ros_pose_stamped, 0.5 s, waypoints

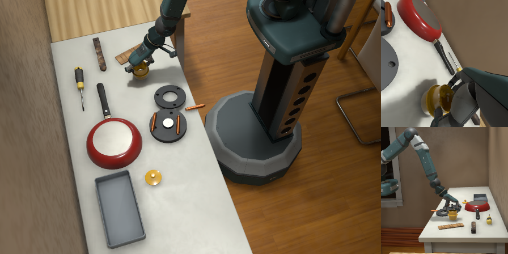R 574 -102 51, -1 -22 -98, 100 9 -3, 32, tips 16 15 110, 16 79 111, 7 45 63. Base. Camera 793 875 1293, -21 -46 -87, -92 39 2
pose: {position: {x: 0.5740, y: -0.1015, z: 0.0509}, orientation: {x: 0.668, y: 0.736, z: -0.086, w: 0.069}}
gripper: {position: 0.0319}
thumb: {thumb_x: 0.0159, thumb_y: 0.0147, thumb_z: 0.1104}
index: {index_x: 0.0157, index_y: 0.0786, index_z: 0.1107}
middle: {middle_x: 0.0067, middle_y: 0.0447, middle_z: 0.0628}
base: {forward: 0.0000, left: 0.0000, turn_left: 0.000}

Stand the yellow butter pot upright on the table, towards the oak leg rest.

pose: {position: {x: 0.5739, y: -0.1018, z: 0.0447}, orientation: {x: 0.668, y: 0.736, z: -0.085, w: 0.068}}
gripper: {position: 0.0168}
thumb: {thumb_x: 0.0169, thumb_y: 0.0207, thumb_z: 0.1093}
index: {index_x: 0.0167, index_y: 0.0725, index_z: 0.1095}
middle: {middle_x: 0.0067, middle_y: 0.0448, middle_z: 0.0628}
